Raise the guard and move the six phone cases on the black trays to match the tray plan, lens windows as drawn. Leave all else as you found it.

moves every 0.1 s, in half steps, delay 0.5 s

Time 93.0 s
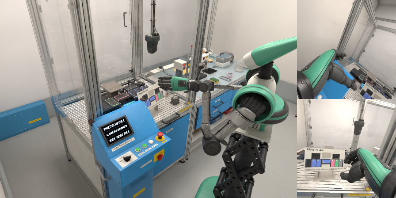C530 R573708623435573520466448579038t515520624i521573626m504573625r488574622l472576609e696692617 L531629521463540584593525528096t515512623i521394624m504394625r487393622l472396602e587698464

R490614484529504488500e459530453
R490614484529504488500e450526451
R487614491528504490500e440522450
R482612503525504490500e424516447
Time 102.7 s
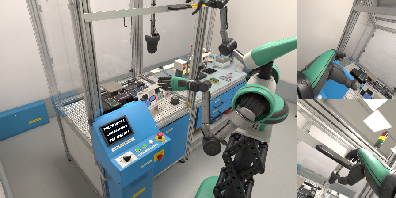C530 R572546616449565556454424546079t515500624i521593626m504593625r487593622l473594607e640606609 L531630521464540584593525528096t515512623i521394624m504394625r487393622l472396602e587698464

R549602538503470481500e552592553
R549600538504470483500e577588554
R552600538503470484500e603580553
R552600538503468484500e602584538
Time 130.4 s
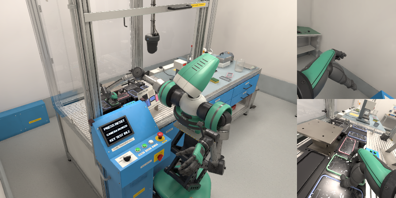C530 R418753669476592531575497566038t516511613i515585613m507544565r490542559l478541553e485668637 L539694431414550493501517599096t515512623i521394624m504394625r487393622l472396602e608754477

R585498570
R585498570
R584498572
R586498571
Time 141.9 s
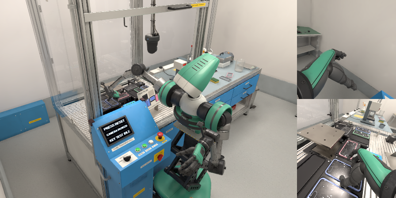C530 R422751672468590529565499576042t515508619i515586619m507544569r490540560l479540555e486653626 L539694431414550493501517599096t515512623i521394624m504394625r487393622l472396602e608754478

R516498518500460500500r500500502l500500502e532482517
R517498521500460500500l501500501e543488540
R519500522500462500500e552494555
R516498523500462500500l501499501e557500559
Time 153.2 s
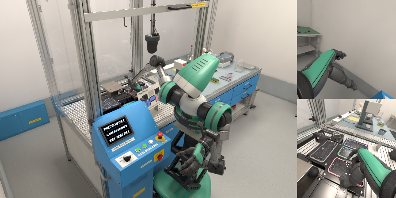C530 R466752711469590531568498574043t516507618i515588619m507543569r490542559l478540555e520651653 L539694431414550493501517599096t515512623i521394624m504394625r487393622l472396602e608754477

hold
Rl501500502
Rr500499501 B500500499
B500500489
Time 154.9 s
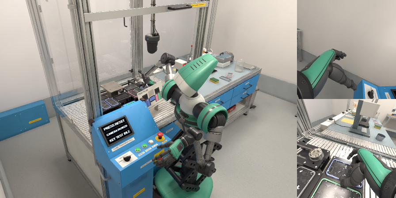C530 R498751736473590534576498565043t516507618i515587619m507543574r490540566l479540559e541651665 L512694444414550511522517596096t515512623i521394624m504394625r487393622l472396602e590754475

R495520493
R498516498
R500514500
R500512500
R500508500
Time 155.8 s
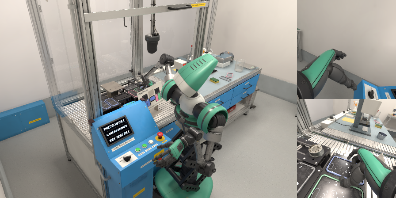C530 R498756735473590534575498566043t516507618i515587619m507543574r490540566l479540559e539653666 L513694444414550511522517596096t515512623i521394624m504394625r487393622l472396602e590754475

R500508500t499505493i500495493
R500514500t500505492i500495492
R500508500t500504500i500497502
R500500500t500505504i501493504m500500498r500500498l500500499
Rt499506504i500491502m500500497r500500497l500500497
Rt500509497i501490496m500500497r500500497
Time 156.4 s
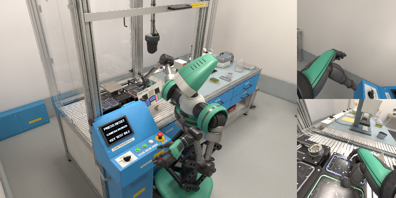C530 R497757735472590534575498566039t515510614i515584614m507543574r490540566l479540559e539653666 L513694444414550511522517596096t515512623i521394624m504394625r487393622l472396602e590754475

Rt500510495i501489494m500500497r500500497l500500498
Rt500511496m500500497r500500497l501501498
R500502500t499511497i501487496m500500497l501501498
R502496502500500500500i501485497m500500497r500501498l500501498
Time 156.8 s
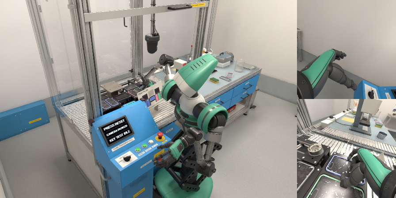C530 R498757734473590534575498566038t516511616i515583616m507543571r490540564l479540557e539653666 L513694444414550511522516596096t515512623i521394624m504394625r487393622l472396602e590754475

R502490502t499511497i502484497r500501498l500500498
R500480502t499513497i502483496m500501498r500501498l500501498
R498470500500498500500
R490464490500494500500t500515497i502482496m500501498r500501498l500501498
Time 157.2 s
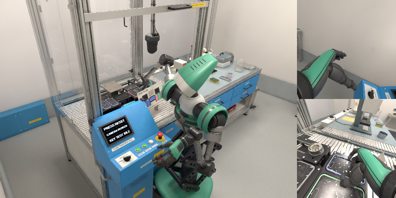C530 R497757734472590534575498566038t517512613i515585613m507543568r490540561l479540555e539654666 L513694444414550511522516596096t515512623i521394624m504394625r487393622l472396602e590754475

R481462477500490500500
R467470466500480500500
R458480460500470500500m500500498r500501499
R453490461500462500500
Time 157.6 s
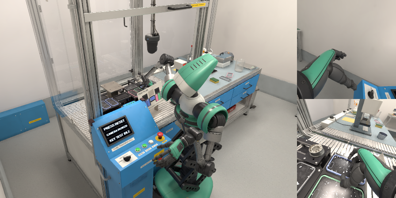C530 R497754735472590533575499566039t516511613i515585613m507544566r490541558l478541553e540652666 L512694444414550511522517596096t515512623i521394624m504394625r487393622l472396602e590754475

R455496463500460500500
R456498466500462500500
R456500466500462500500
R454500467500462500500
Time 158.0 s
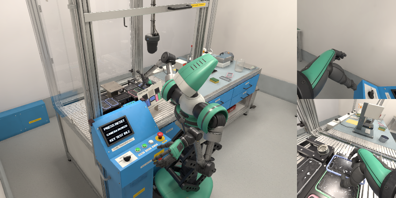C530 R491748729468590529565499576039t516511613i515585613m507545564r490542557l478542551e543647663 L513694444414550511522517596096t515512623i521394624m504394625r487393622l472396602e590754475

R454498467500460502500
R456498468500462502500
R456498468500462500500
R454500469500462500500
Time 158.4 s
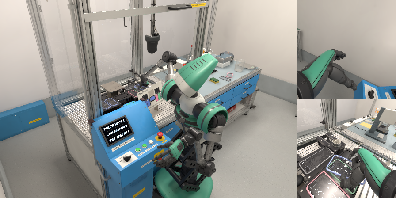C530 R481748721461590519542499591039t516511613i515585613m507545562r490543556l478542551e545646662 L513694444414550511522517596096t515512623i521394624m504394625r487393622l472396602e590754475

R454500469500460500500
R454500469500460500500
R454498469500462500500
R451498471498462502500
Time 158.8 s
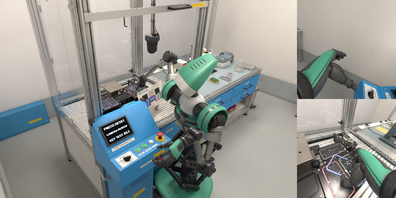C530 R471747712457590506512499599039t516511613i515585613m507545562r490543556l478542551e546646662 L513694444414550511522517596096t515512623i521394624m504394625r487393622l472396602e590754475

R451498471498462502500
R451498471500462500500
R451498471502462500500
R449500470500462500500
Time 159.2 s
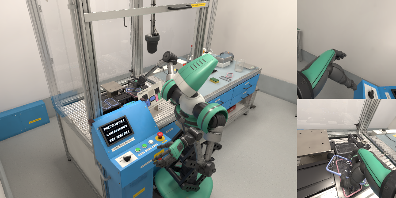C530 R461748706457590493485500599039t516511613i515585613m507545562r490543556l478542551e545647663 L513694444414550511522517596096t515512623i521394624m504394625r487393622l472396602e590754475

R447500472500462502500
R445506469500462502500
R443514469500466502500
R450522476500474500500
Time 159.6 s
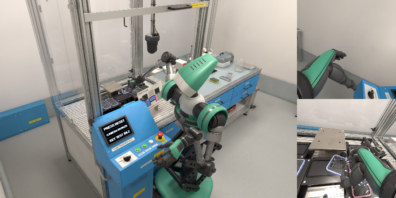C530 R452748700460590483461500592039t516511613i515585613m507545562r490543556l478542551e542648663 L513694444414550511522517596096t515512623i521394624m504394625r487393622l472396602e590754475

R459524483500484500500
R477516491
R493506496
hold
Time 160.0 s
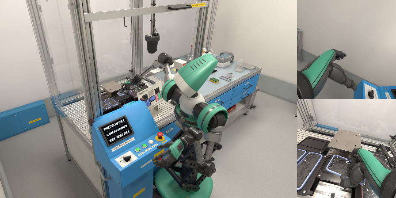C530 R440750692466589471437501577039t516511613i515585613m507545562r490543556l478542551e534651664 L513694444414550511522517596096t515512623i521394624m504394625r487393622l472396602e590754475

hold
hold
hold
hold
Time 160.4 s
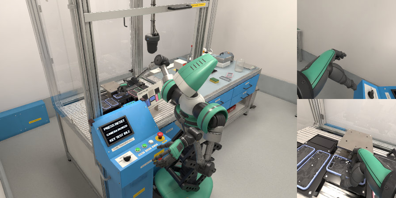C530 R436753691467589470433501574039t516511613i515585613m507545562r490543556l478542551e529655665 L512694444414550511522517596096t515512623i521394624m504394625r487393622l472396602e590754475

R505508505
R508516510
R506516508
R503512505
R502512500
R500514498
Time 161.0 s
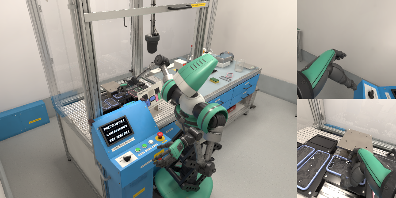C530 R436753691467589470433501574039t516511613i515585613m507545562r490543556l478542551e529655665 L512694444414550511522517596096t515512623i521394624m504394625r487393622l472396602e590754475

R500510498
hold
hold
hold
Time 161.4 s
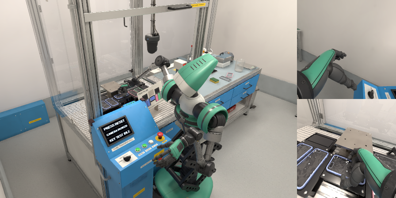C530 R437756692467589470433501574039t516511613i515585613m507545562r490543556l478542551e530658667 L513694444414550511522517596096t515512623i521394624m504394625r487393622l472396602e590754475

hold
hold
hold
R500498502t500508499i500491499
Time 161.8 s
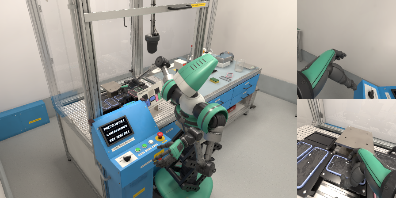C530 R437758692467589469433501574039t516511613i516585613m507545562r490543556l478542551e530659668 L513694444414550511522517596096t515512623i521394624m504394625r487393622l472396602e590754475

R500494502t499500500i500500501
R500486502t500499502i500501502
R502478500i500502503
R513472507t500498504i500504505m500500502r500499501l500499501
R527470518t500498503i500502504m500499506r500499504l500500503
R547476539i500499502m500498507r500499504l500499504
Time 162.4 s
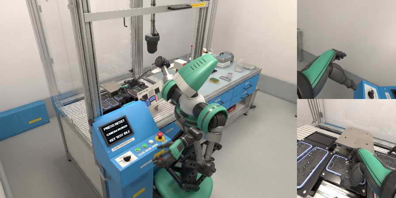C530 R437757692467589470433501574039t516511613i515585613m507545562r490543556l478542551e530659667 L513694444414550511522517596096t515512623i521394624m504394625r487393622l472396602e590754475

R566484554t500499501m500499507
R575492566498500502500m500500506r500499505l501498504
R574498572r500499505e544510512
R562500581500500502500l501499503e526520514
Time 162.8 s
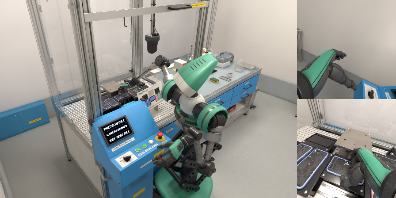C530 R439753693467589470433501574042t516509616i515588618m507545564r490542557l478541552e532654665 L512694444414550511522517596096t515512623i521394624m504394625r487393622l472396602e590754475

R543500590500500502500l500500502e501526515
R517500596r500500501
R494500599498500502500l500500501
R482502596
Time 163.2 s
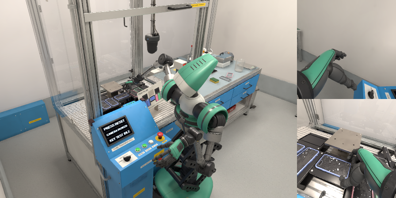C530 R453750706466589469433501575042t516508618i515587619m507543573r490540564l479539557e540654667 L513694444414550511522517596096t515512623i521394624m504394625r487393622l472396602e590754475

R480504588500502502500
R487510569
R494512546
R497508524
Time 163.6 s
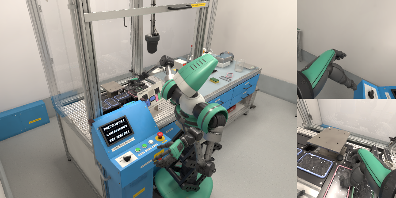C530 R458750723465588468433500574042t516508618i515587619m507543574r490540566l479539559e536661670 L513694444414550511522517596096t515512623i521394624m504394625r487393622l472396602e590754475

hold
hold
hold
R502500500
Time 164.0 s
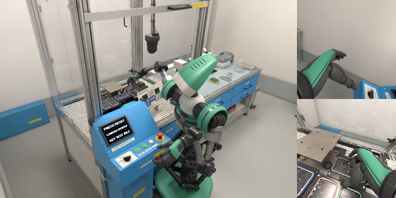C530 R455752739465588467433501574042t516508618i515587619m507543574r490540566l479539560e526675672 L512694444414550511522517596096t515512623i521394624m504394625r487393622l472396602e590754475

hold
hold
hold
hold
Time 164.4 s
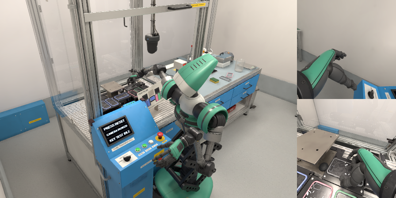C530 R455753741464588468434500575042t516508618i515587619m507543574r490540566l479539560e526677672 L513694444414550511522517596096t515512623i521394624m504394625r487393622l472396602e590754475

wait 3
R502510498
R505520497
R503522497
R502516500
R500508500
hold
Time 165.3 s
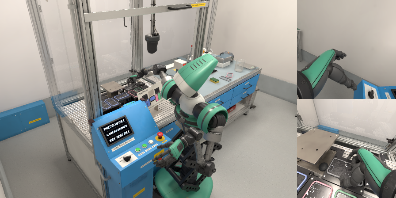C530 R455753741464588468434500575042t516508618i515587619m507543574r490540566l479539560e526677672 L513694444414550511522517596096t515512623i521394624m504394625r487393622l472396602e590754475

hold
R500508500t499504493i500494492
R500514500t500505493
R500510500i500496495
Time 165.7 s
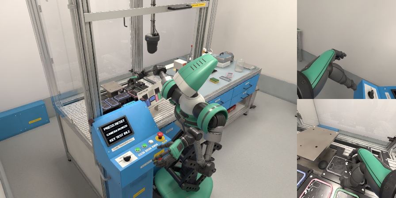C530 R455757741464588468434500575042t516508618i515587619m507543574r490540566l479539560e526679673 L513694444414550511522517596096t515512623i521394624m504394625r487393622l472396602e590754475

R500502500t499505503i500494503r500500499l500500499
Rt499505504i501492504m500500497r500500497l500500497
R500500500t499509499i501490498
Rt499510496i501489496m500500497r500500497l501500497
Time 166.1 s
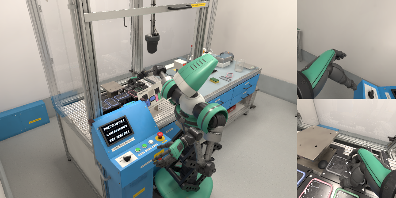C530 R455758741464588468434500575039t516510613i515584613m507543574r490540566l479539560e525680673 L513694444414550511522517596096t515512623i521394624m504394625r487393622l472396602e590754475

Rt499511496m500500497r500500497l501501498
Ri501488497m500500497l501501498
R498496500t499512497i501486497m500500497r499501498l500501498
R496490501
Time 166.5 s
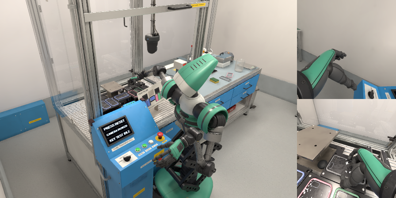C530 R456757741464588468434500575038t516511615i515584616m507543572r490540564l478539558e525679673 L513694444414550511522516596096t515512623i521394624m504394625r487393622l472396602e590754475

R498480502t500513497i502484496m500500497r500501498l500501498
R500470500
R505456497500502500500t501515497i503483496m500501498r500501498l500501498
R510448490500504500500
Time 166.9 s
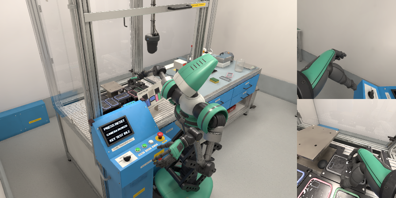C530 R455758741464588468434500575038t516511613i515585614m507543568r491540561l479540555e525679673 L513694444414550511522516596096t515512623i521394624m504394625r487393622l472396602e590754475

R529452472500514502500t500516496i502482495m500501498r499501498
R545464453500524502500
R553478457500534500500
R551490473500536498500
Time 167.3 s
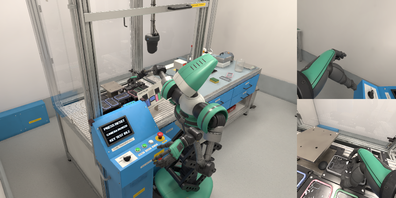C530 R455753741464588468434500575038t516511613i515584614m507544565r490541559l479541553e526675672 L512694444414550511522517596096t515512623i521394624m504394625r487393622l472396602e590754475

R548498488498538500500
R542500495498538500500
R539502499500538500500
R537500498500538498500
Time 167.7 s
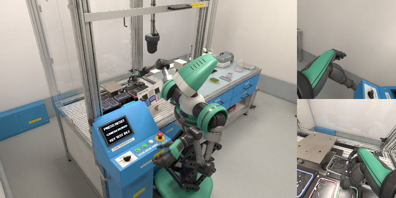C530 R462745735460588473444499583039t516511613i514584614m507545563r490542557l478542552e537657668 L512694444414550511522517596096t515512623i521394624m504394625r487393622l472396602e590754475

R535500498500538500500
R533500497500538500500e512486490
R529502498498538500500e504486491
R529500500498538498500e496486491
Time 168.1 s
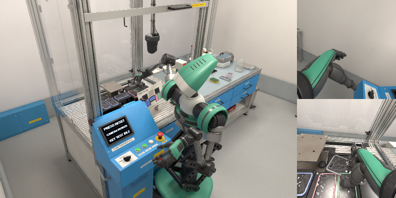C530 R472744733454588487472499596039t516511613i514585613m507545563r490542557l478542552e546651665 L512694444414550511522517596096t515512623i521394624m504394625r487393622l472396602e590754475

R527500500500538498500e495490493
R525500499500538500500e489490493
R523500499500540500500
R520500500500540500500
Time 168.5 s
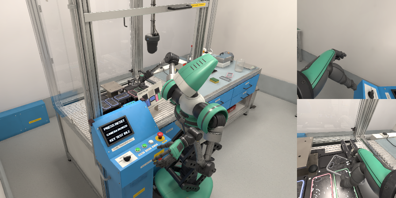C530 R479744733452588500499499600039t516511613i514585613m507545563r490542557l478542552e550648663 L513694444414550511522517596096t515512623i521394624m504394625r487393622l472396602e590754475

R522502501500538500500
R522504501500538500500
R525506499500538498500
R527510500500538498500
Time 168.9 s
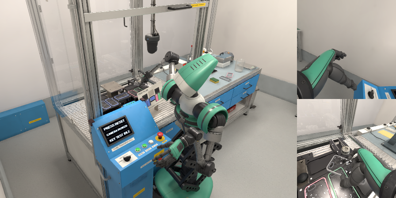C530 R483744733454588512523499597039t516511613i514585613m507545563r490542557l478542552e548646662 L513694444414550511522517596096t515512623i521394624m504394625r487393622l472396602e590754475

R529520500500538500500
R531532501498536500500
R531536501498528500500
R526534502500520500500
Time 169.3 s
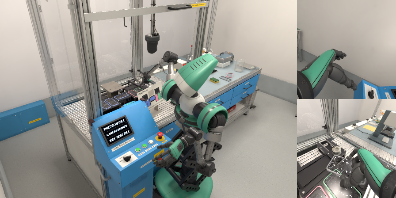C530 R489745734461588526552498585039t516511613i514585613m507545563r490542557l478542552e545646662 L513694444414550511522517596096t515512623i521394624m504394625r487393622l472396602e590754475

R516520502
R506508499500504500500
hold
hold
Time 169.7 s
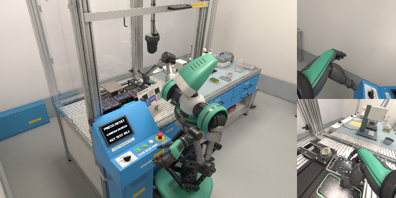C530 R496750735469589534571498570039t516511613i514585613m507545563r490542557l478542552e541649664 L512694444414550511522517596096t515512623i521394624m504394625r487393622l472396602e590754475

hold
hold
hold
R498508502
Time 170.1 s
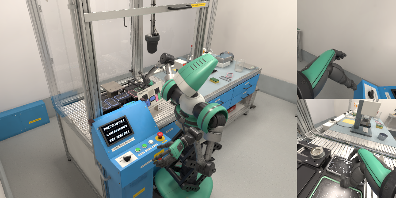C530 R498753735470588536575498566039t516511613i514585613m507545563r490542557l478542552e540650665 L513694444414550511522517596096t515512623i521394624m504394625r487393622l472396602e590754475

R496518501500498500500
R496524501
R498520502t499516496i503482496r500501499l500500499
hold
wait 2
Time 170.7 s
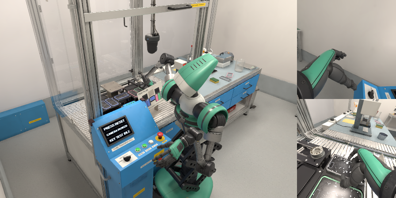C530 R497756735470588536574498567039t516511613i514585613m507545563r490542557l478542552e539652665 L513694444414550511522517596096t515512623i521394624m504394625r487393622l472396602e590754475

hold
hold
hold
hold
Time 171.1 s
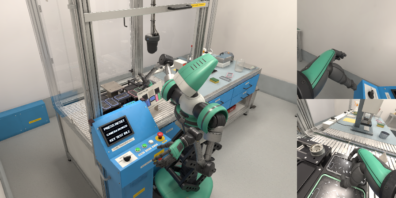C530 R497757735470588536574498567039t516511613i515585614m507545563r490543556l478542551e538653666 L513694444414550511522517596096t515512623i521394624m504394625r487393622l472396602e590754475

R500498500t499508499i501491499
R500494500t499500500i500499500
R500486500t500499502i500501502
R502478500i500502503
R502464500t501498504i500504505m500500501r500499501l500500501
R506452499502500498500t501494508i500507509m500499505r500498503l500498504
R524438501508502492500t501493509i500505508m500498507r500499503l500499503
R544430504514506485500t499495506m500499507r500499506l501498505
R556428506517506479500t501498502m500500506l501500503
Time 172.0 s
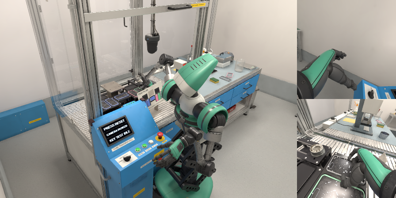C530 R497756735470588536574498567040t515511614i515585615m507545563r490543556l478542551e539652665 L512694444414550511522517596096t515512623i521394624m504394625r487393622l472396602e590754475

R556436506517506479500t501498500l500500503
R546450506514506483500t500498500r500500502l500500502
R534466506511506488500t498499500r500500502
R518482504r500500502l501500501
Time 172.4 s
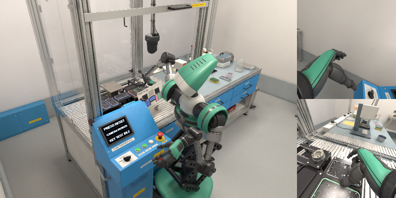C530 R502743736476588541575490566050t516503624i515593625m507543570r490541560l478540555e543645661 L513694444414550511522517596096t515512623i521394624m504394625r487393622l472396602e590754475

R506494501m499500501l501500501
Rr500499501
hold
Rl500499501
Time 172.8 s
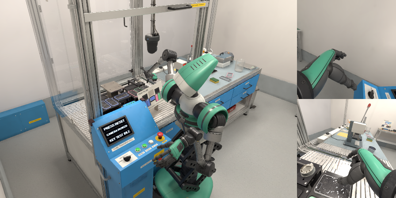C530 R512732737488585551575475561052t516501624i515592625m507543573r490541564l478540558e544639656 L513694444414550511522517596096t515512623i521394624m504394625r487393622l472396602e590754475

hold
hold
hold
hold
